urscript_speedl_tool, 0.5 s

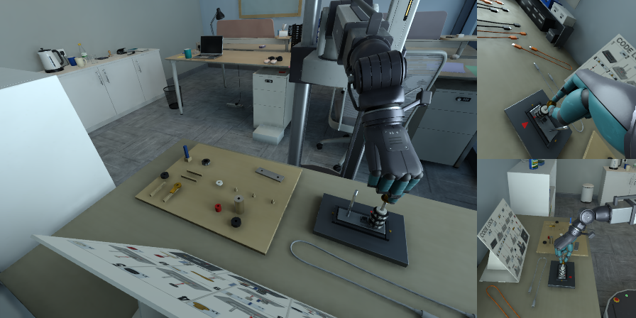R 278 321 302, 10 100 1, -4 1 -100, 0, tips 15 37 122, 16 59 122, 7 33 74, -8 29 67, -17 31 60. Base. Camera 443, -3 59 81, 100 6 0

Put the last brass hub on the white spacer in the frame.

speedl(in_tool([-0.002, -0.001, 0.019, 0.00, 0.00, 0.00]), a=5)
rq_move(255)
set_thumb([0.000, 0.000, 0.000])
set_index([0.000, 0.000, 0.000])
set_middle([0.000, 0.000, 0.000])
set_ring([0.000, 0.000, 0.000])
set_little([0.000, 0.000, 0.000])
set_base([0.000, 0.000, 0.000])
